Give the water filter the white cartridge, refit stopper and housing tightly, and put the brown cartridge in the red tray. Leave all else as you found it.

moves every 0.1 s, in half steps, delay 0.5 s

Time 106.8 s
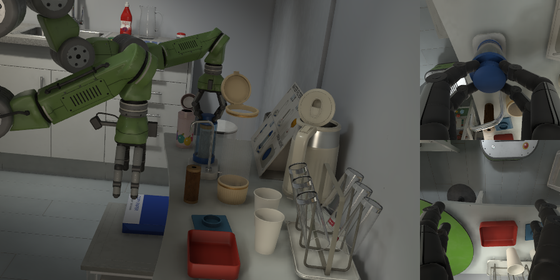C519 R466617513500600500497500600126t518426647i518574647m482574647r482426647e395583500 L510623673500600500594500467026t519520646i518478646m482476645r482522646e445567632

L497500497499540499500t500496498i500507498m500506498r500493498
Lt500501500i500499500m500499500r500501500
Lt500501500i500499500m500499500r500501500
Lt500502500i500499500m500499500r500501500
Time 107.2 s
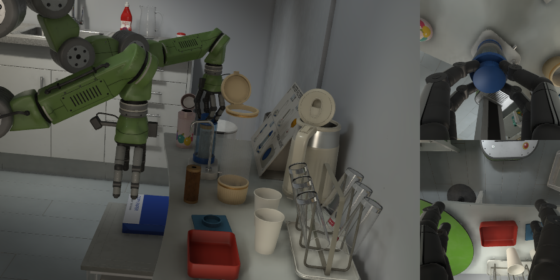C519 R466617513500600500497500600126t518426647i518574647m482574647r482426647e395583500 L510623673500600500544500410026t519520646i518478646m482476645r482522646e445565632

Lt500502500i500498500m500498500r500502500
Lt500507500i500495500m500495500r500506500
Lt499508500i500492500m500492500r500507500
L499498499i500491501m500494501r500505500
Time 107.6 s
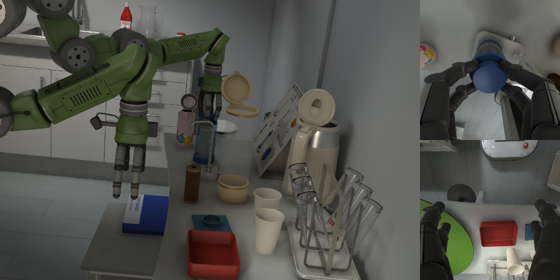C519 R466617513500600500497500600126t518426647i518574647m482574647r482426647e395583500 L510623673500600500528500404031t519522646i518475646m482474646r482524646e445564632

Li500492501m500498501
L499498499501494499500i500497501m500502501
L499498499500468500500i500502500
L499496499500436500500
L499496499500412500500i500503500
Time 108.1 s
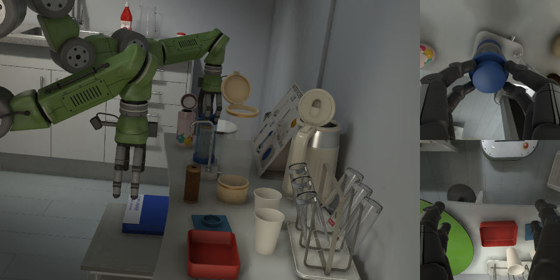C519 R466617513500600500497500600126t518426647i518574647m482574647r482426647e395583500 L510624673500600499528499404045t519530646i518469646m482467646r482530646e445564632

L497498497500398500500
L497498497500394500500
L499500499500394500500
L499498499500394500500
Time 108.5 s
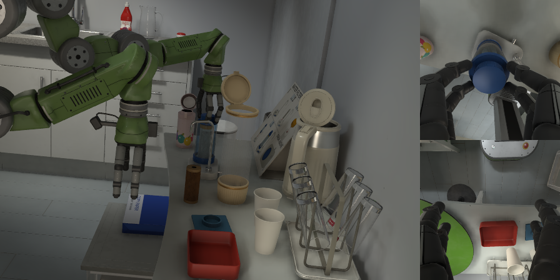C519 R466617513500600500497500600126t518426647i518574647m482574647r482426647e395583500 L510623673500600500551500414047t518531646i518467647m482469647r482531646e445565632

L497498497500392500500
L499498499500394500500
L499498499500394500500
L499498499500394500500
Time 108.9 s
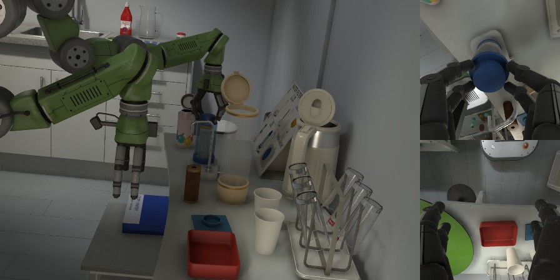C519 R466617513500600500497500600126t518426647i518574647m482574647r482426647e395583500 L510624673500600500597500474046t518531646i518469647m482469647r482531646e445569632

L499498499500394500500
L497498497499394501500
L497498497499392501500
L499498499500392500500
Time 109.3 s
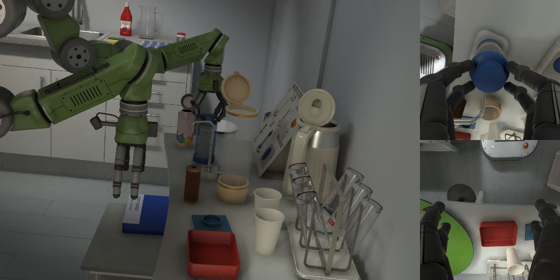C519 R466617513500600500497500600126t518426647i518574647m482574647r482426647e395583500 L510624673501600500585500552046t518531646i518469647m482469647r482531646e445573632

L499498499500394500500
L497498497500394500500
L497498500500394500500
L499496499500394500500
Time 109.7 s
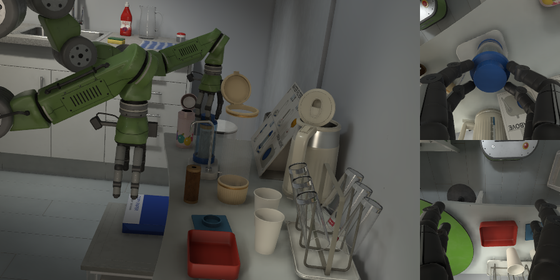C519 R466617513500600500497500600126t518426647i518574647m482574647r482426647e395583500 L510624673500600500521500598046t518531646i518469647m482469647r482531646e446576632

L499496499500394500500
L499498499500394500500
L499498499500392500500
L497498497500394500500
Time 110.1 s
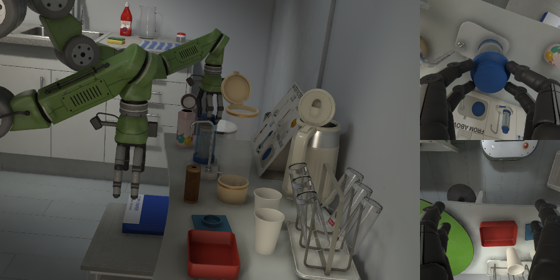C519 R466617513500600500497500600126t518426647i518574647m482574647r482426647e395583500 L510624673500600500444500583046t518531646i518469647m482469647r482531646e446579633

L497498497500394500500
L497498497500394500500
L499496499500396500500
L499498499500404500500
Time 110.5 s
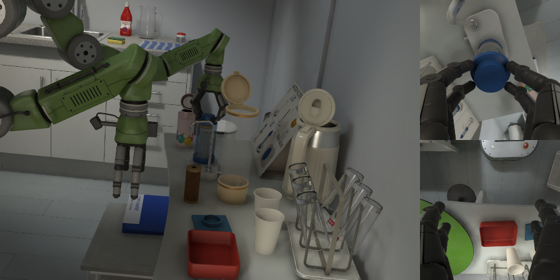C519 R466617513500600500497500600126t518426647i518574647m482574647r482426647e395583500 L510624673500600500401500517046t518531646i518469647m482469647r482531646e447582633

L499498499500420500500
L497498497500452500500
hold
hold
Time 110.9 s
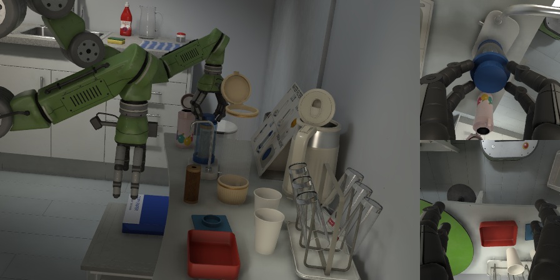C519 R466617513500600500497500600126t518426647i518574647m482574647r482426647e395583500 L510624673500600500419500441046t518531646i518469647m482469647r482531646e448583634

Lt500498501i500503500m500503500r500498501
Lt500493501i500509500m500509500r500492501
Lt500489500i500512500m500509500r500488500
Lt500487499i500500499m500501499r500499499
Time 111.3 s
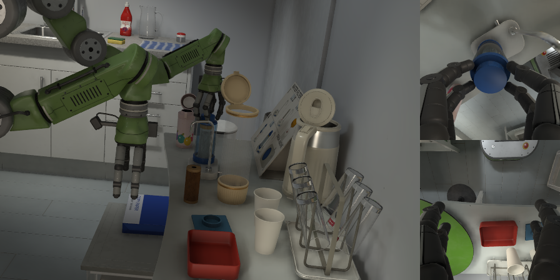C519 R466617513500600500497500600126t518426647i518574647m482574647r482426647e395583500 L510624673500600500447500415046t518531646i518469647m482469647r482531646e448584634

L497500497t500496498i500510496m500511496r500488496
hold
Lt500494497i500513497m500514497r500488497
Lt500492498m500511498r500490498
Lt500491498i500510498m500512498r500488497
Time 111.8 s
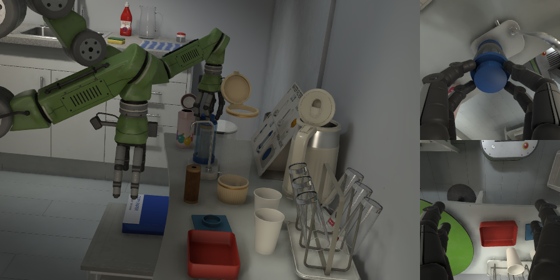C519 R466617513500600500497500600126t518426647i518574647m482574647r482426647e395583500 L510623673500600500447500415037t518524647i518472648m482471648r482530648e448584634

Lt500490497i500511497m500512497r500486496
Lt500489497i500512497m500514496r500485496
L499500499500504500500t500489496i500514496m500515495r500484495
L499500499500528500500t500488496i500515495m500517495r500483495
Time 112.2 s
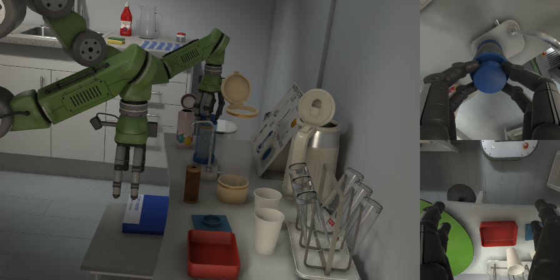C519 R466617513500600500497500600126t518426647i518574647m482574647r482426647e395583500 L510623673500600500447500415029t519523646i518478646m482476646r482524646e448584634

L497500500500554500500t500487496i500517495m500518495r500482495
L497500500500578500500t499487495i500518494m500519494r500481494
L497500500500594500500t499486495i500519494m500520494r500479493
L499500499500600500500t499485494i500520493m500521493r500478492
L499500499499600499500t500484494i500521492m500522492r500477491
L497502500500600500500t500483493i500522491m500523491r500475490
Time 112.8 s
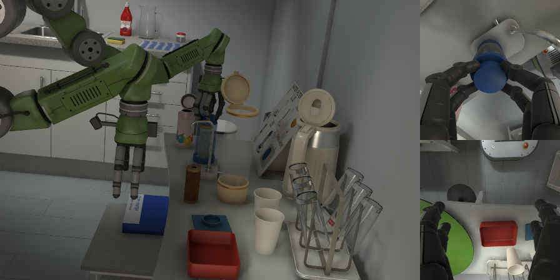C519 R466617513500600500497500600126t518426647i518574647m482574647r482426647e395583500 L510623673500600500435500424028t519522646i518478646m482477646r482523646e448584634

L499502501500602500500t499482493i500524491m500525491r500474490
L500502500500602500500t499482493i500525490m500526490r500473490
L500502500500600500500t499481492i500526489m500527489r500472489
L500502500500600500500t499480492i500527489m500528489r500471488
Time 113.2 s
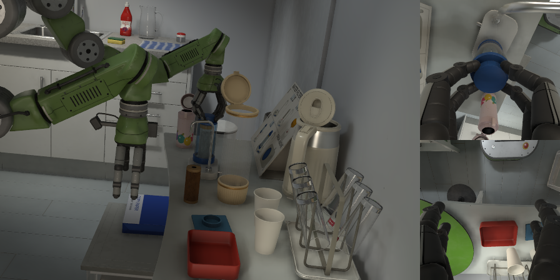C519 R466617513500600500497500600126t518426647i518574647m482574647r482426647e395583500 L510624673500600500401500483027t519522646i518478646m482477646r482523646e447583633

L500502500500600500500t499479491i500528487m500529487r500470487
L500502500500600500500t499478491i500530487m500530487r500469486
L500504500500602500500t499478490i500531486m500531486r500468485
L500504500501602501500t499477490i500532485m500532485r500467485
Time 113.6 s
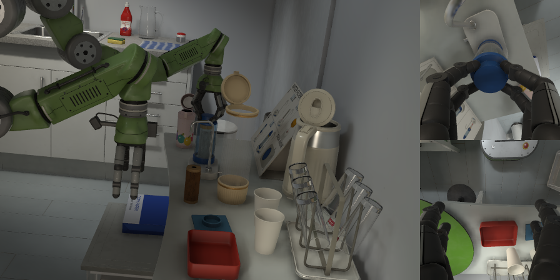C519 R466617513500600500497500600126t518426647i518574647m482574647r482426647e395583500 L510624673500600500417500556027t519521646i518479646m482477646r482523646e447581633

L499504499501600501500t499476489i500533484m500534484r500466484
L500504500500600500500i500534483m500535483r500465483
L501504499500600500500t499475488i501535482r501464482
L500504497501602499500t499474488i501536482m501537482r501463482
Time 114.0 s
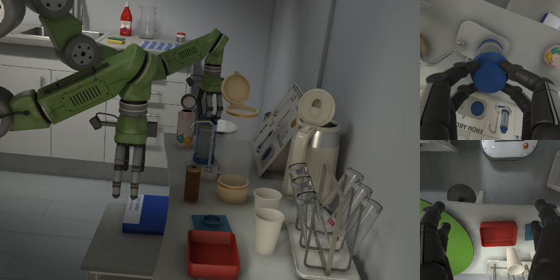C519 R466617513500600500497500600126t518426647i518574647m482574647r482426647e396583500 L510624673501600500478500598026t519521646i518479646m482477646r482523645e446579633

L500504497501602499500i501537480m501538480r501462480
L500504497501600499500t499473487i501538480m501539480r501461480
L500504497501600499500i501539479m501539479r501461479
L500506497501600499500
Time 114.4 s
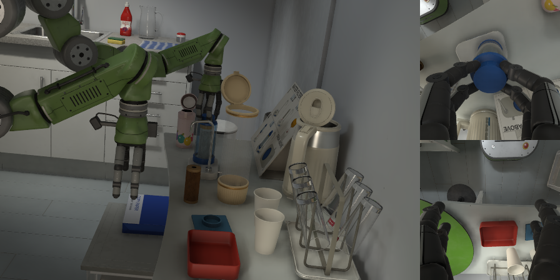C519 R466617513500600500497500600126t518426647i518574647m482574647r482426647e396583500 L510624673500600499551501586026t519521646i518479645m482477646r482522645e446576633

L500506497501598499500
L500506497501590499500
L500504497501578499500
Re500502500 L497504497500564500500e496484496
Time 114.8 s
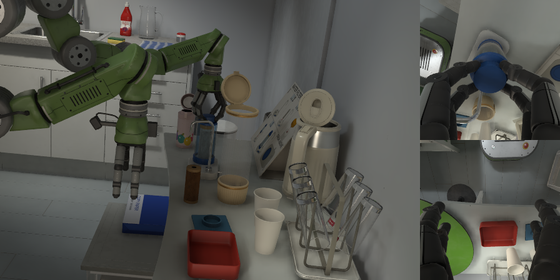C519 R466617513500600500497500600126t518426647i518574647m482574647r482426647e396583501 L510624673500600499596500527025t519520646i518479645m482477646r482522645e446573633

L497504497499550499500
L497504497500538497500
L497504497501530499500
L500504497500518500500
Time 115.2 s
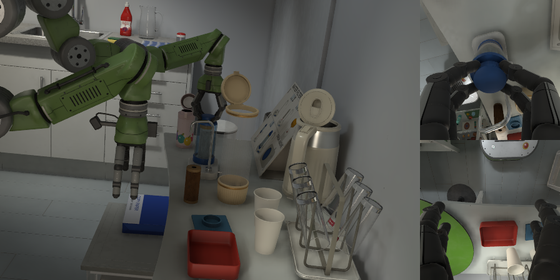C519 R466617513500600500497500600126t518426647i518574647m482574647r482426647e396583500 L510624673500600500591500459025t520520646i518479645m482478646r482522645e445570632

Li501539478m501538480r501460479
L499504499i501539478m501537480r501460479
Li501539479m501537481r501460479
Li501539479m501537481r501460479
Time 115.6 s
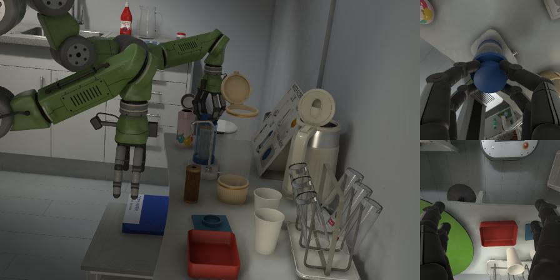C519 R466617513500600500497500600126t518426647i518574647m482574647r482426647e395583500 L510624673500600500572500430025t520520646i518479645m482478645r482522645e445568632

L499502499i501539479m502537481r501460479
L499500499t498480491i501531486m501529487r501469486
Lt499493498i500511497m500511497r500488497
Lt500501500i500500501m500499500r500500501
Lt500501500i500499500m500499500r500501500
Lt500502500i500499500m500499500r500501500
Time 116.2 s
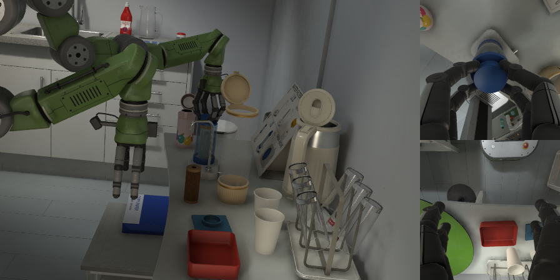C519 R466617513500600500497500600126t518426647i518574647m482574647r482426647e396583500 L510624673500600500569500428026t520520646i518478645m482479645r482523645e445568632

Lt500502500i500499500m500498500r500501500
Lt499505500i500496500m500495500r500504500
L499500499t498507500i500495500m500494500r500506500
Li500494500m500494500r500506500
Lt499502501i500494501m500498501r500506501
L497494497t499503501i500492501m500497501r500505501
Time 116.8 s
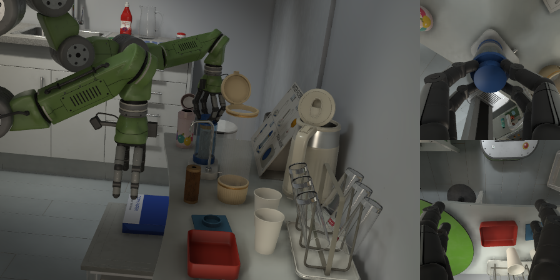C519 R466617513500600500497500600126t518426647i518574647m482574647r482426647e395583500 L510624673500600500568500427031t521523646i518476646m482476646r482525646e445568632

L497476497t500504501i500491501m500496501
L497458497500498500500t500504500i500497500r500501500
L493448493500488500500
L482450484500474500500i500502500
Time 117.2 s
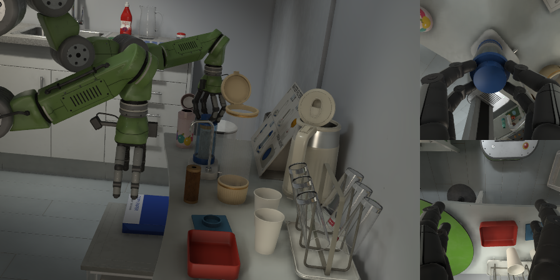C519 R466617513500600500497500600126t518426647i518574647m482574647r482426647e395583500 L510624673500600500568500427042t519530646i518471646m482470646r482530646e445568632

L463458460500454500500
L446468438500438500500
L437480421499430501500
L441490411499426501500
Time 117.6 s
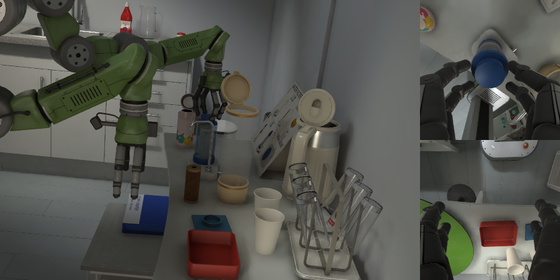C519 R466617513500600500497500600126t518426647i518574647m482574647r482426647e395583500 L510619673500600500569500428053t519533647i518464647m482467647r482534647e444565632

L450498404497424503500
L463504399497424503500
L477508396497424503500
L488512396497426503500
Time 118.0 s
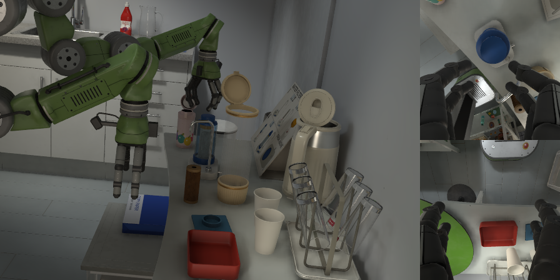C519 R466617513500600500497500600126t518426647i518574647m482574647r482426647e395582500 L501611664501600501591499458052t519534647i518465647m482466647r482534647e434568623

L502518395497426503500
L516524398499424501500
L527532402499424501500e510524474
L532540410497426500500e518522475
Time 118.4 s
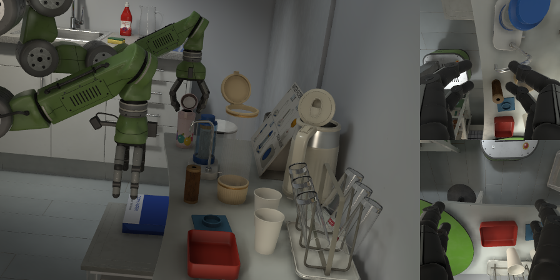C519 R466617513500600500497500600126t518426647i518574647m482574647r482426647e396583500 L491610643501600501599499513052t519534647i518466647m482466647r482534647e424575612

L533552424497428500500
L531560438499432499500e519532482
L521558460499444499500e508524488
L509550481499460499500
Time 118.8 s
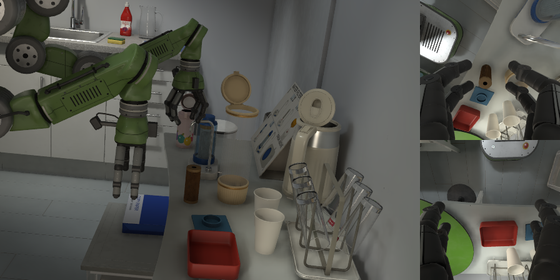C519 R466617513500600500497500600126t518426647i518574647m482574647r482426647e396583500 L493615621500600501577499564052t519534647i518466647m482466647r482534647e423581605

L501528496499478499500
hold
hold
hold
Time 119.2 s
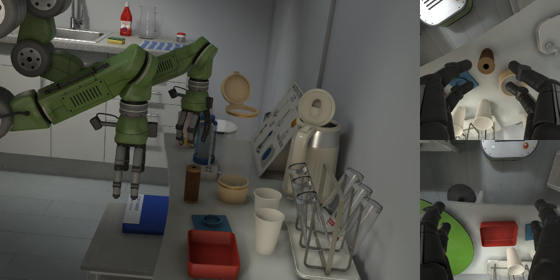C519 R466617513500600500497500600126t518426647i518574647m482574647r482426647e395583500 L500626605499600501535500594052t519534647i518466647m482466647r482534647e427587601

hold
hold
hold
L499500501
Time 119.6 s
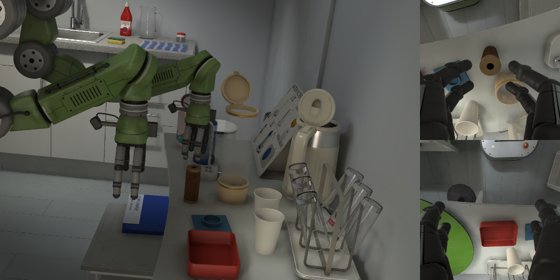C519 R466617513500600500497500600126t518426647i518574647m482574647r482426647e395583500 L501631604500600500521500598052t519534647i518466647m482466647r482534647e427589601

hold
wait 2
L499514499
L500532500t500499500i500501500m500501500
L500550503
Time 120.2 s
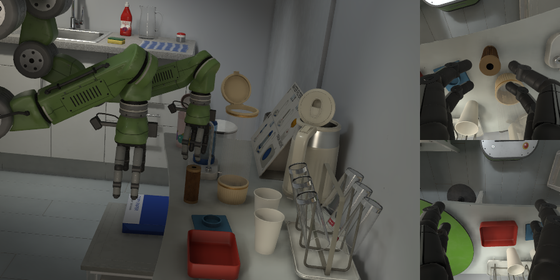C519 R466617513500600500497500600126t518426647i518574647m482574647r482426647e395583500 L501632604500600500521500598052t519534647i518466647m482466647r482534647e427589601

L499560501
L497552500
L497534500
L497518500
hold
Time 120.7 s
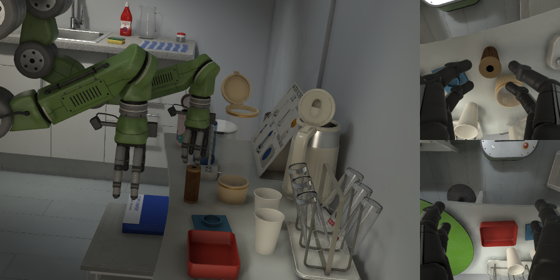C519 R466617513500600500497500600126t518426647i518574647m482574647r482426647e395583500 L501636604500600500521500598052t519534647i518466647m482467647r482534647e427593601

hold
Lt500497500i500503500m500503500r500497500
Lt500491500i500509500m500509500r500491500
Lt500488500i500512500m500513500r500488500
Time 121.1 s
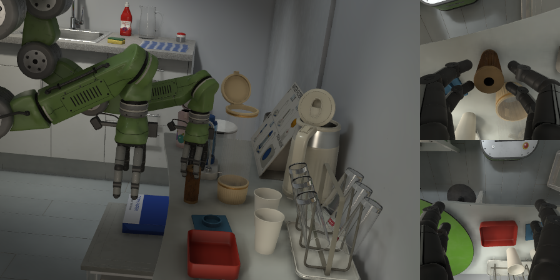C519 R466617513500600500497500600126t518426647i518574647m482574647r482426647e395583500 L501647604499600500521500598051t519533647i518466647m482467647r482534647e425596601

Lt500487500i500512500m500513500r500488500
Lt500489500i500512500m500511500r500488500
Lt500497498i500505498m500506497r500494498
Lt500494496i500511495m500513494r500489495
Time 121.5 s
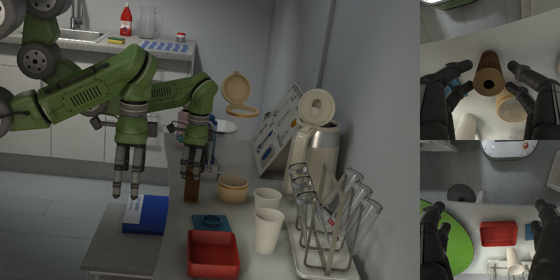C519 R466617513500600500497500600126t518426647i518574647m482574647r482426647e395583500 L501647604500600500521500598044t519530647i518469647m482470647r482531647e425596601

Lt500491496i500514494m500516493r500486494
Li500512496m500514495r500487495
hold
hold
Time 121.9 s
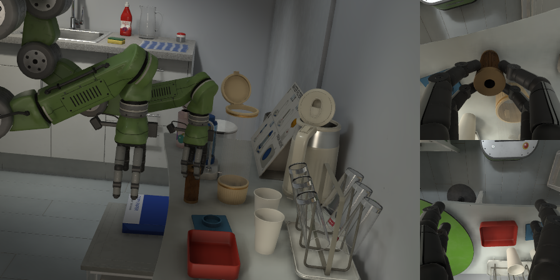C519 R466617513500600500497500600126t518426647i518574647m482574647r482426647e395583500 L501647604500600500521500598024t519519647i518479647m482479648r482521648e425596601

Lt499492497
hold
L499488499
L500470497
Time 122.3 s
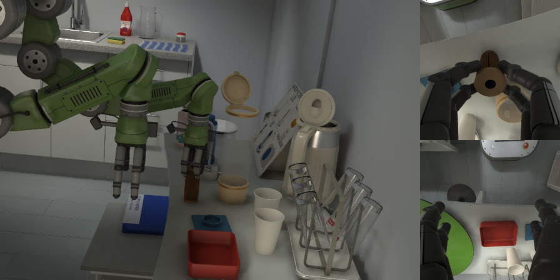C519 R466617513500600500497500600126t518426647i518574647m482574647r482426647e395583500 L501647605500600500521500598022t519519646i518481646m482481646r482520646e425597601

L504456481
L507452454
L513456430t499490496i500514495m500515495r500485495
L518466410t499489496i500516494m500517494r500483494
L522476397t499487495i500518493m500519493r500481493
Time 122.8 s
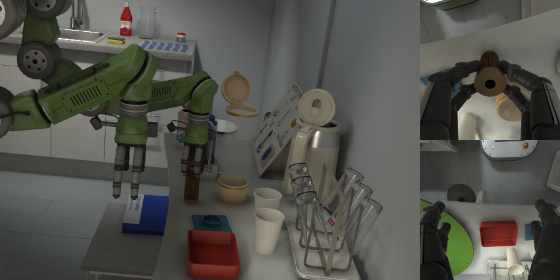C519 R466617513500600500497500600126t518426647i518574647m482574647r482426647e395583500 L501644604500600500521500598022t519519646i518480646m482481646r482520646e426595601

L522482392
L521488393r500482493
L521492393
L521494393
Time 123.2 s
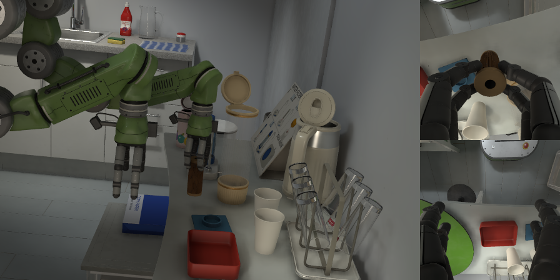C519 R466617513500600500497500600126t518426647i518574647m482574647r482426647e395583500 L504635590500600500521500598022t519519646i518481646m482481646r482520646e430592597

L521496393
L521498396
L519498403
L520498406
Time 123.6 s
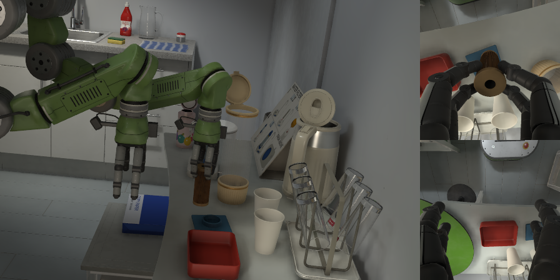C519 R466617513500600500497500600126t518426647i518574647m482574647r482426647e395583500 L509633567499600501521500598021t519518646i518481646m482481646r482519646e438589587

L520498406
L517496417e527458454
L512496435
L507498460
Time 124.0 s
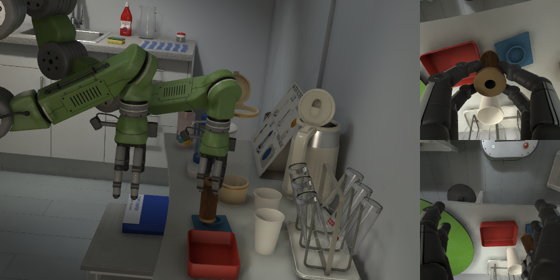C519 R466617513500600500497500600126t518426647i518574647m482574647r482426647e395583500 L514633544499600501521499598021t519518646i518481646m482481646r482519646e446584576

L504498484
hold
hold
hold
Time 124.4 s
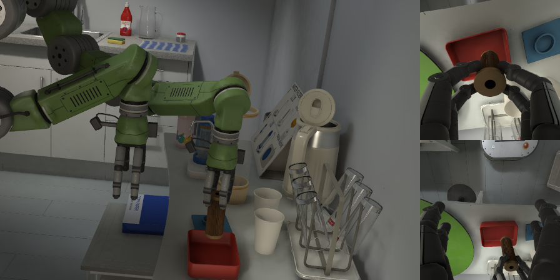C519 R466617513500600500497500600126t518426647i518574647m482574647r482426647e395582500 L518633526499600501521499598021t519518646i518481646m482481646r482519646e452576565

hold
hold
L497498503
hold
